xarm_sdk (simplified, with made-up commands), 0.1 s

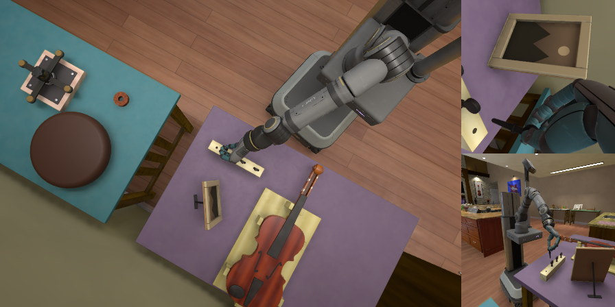R 620 -156 143, 12 -60 -79, 98 20 -1, 0, tips 14 33 104, 17 47 105, 1 45 105. Base. Camera 679 -84 1108, -6 -5 -100, -67 74 0
arm.set_servo_cartesian([620.3, -156.0, 142.6, -179.1, 37.7, 102.3])
arm.set_gripper_position(3)
arm.move_thumb(13.7, 33.1, 103.8)
arm.move_index(17.1, 47.2, 104.5)
arm.move_middle(0.9, 44.8, 104.6)
base.move(0.0, 0.0, 0.0)

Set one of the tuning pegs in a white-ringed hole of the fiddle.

arm.set_servo_cartesian([600.7, -112.6, 180.2, -178.5, 25.8, 101.4])
arm.set_gripper_position(0)
arm.move_thumb(18.6, 66.1, 83.5)
arm.move_index(16.5, 25.3, 92.5)
arm.move_middle(4.4, 33.6, 97.9)
